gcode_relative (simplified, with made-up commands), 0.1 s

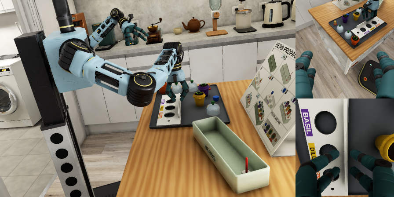R 468 -154 926, 0 0 -100, 93 -36 0, 19, tips 19 -17 131, 19 18 131, -19 17 131, -19 -17 131. L 406 322 1138, 36 -66 -66, -86 -51 3, 112, tips 19 66 131, 19 -66 131, -19 -66 131, -19 66 131. Camera 160 -1163 1385, 15 91 -39, 96 -22 -15

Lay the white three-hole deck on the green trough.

T1 G91 G1 X0.3 Y-0.7 Z-4.4 A0.0 B0.0 C0.0 S18.9
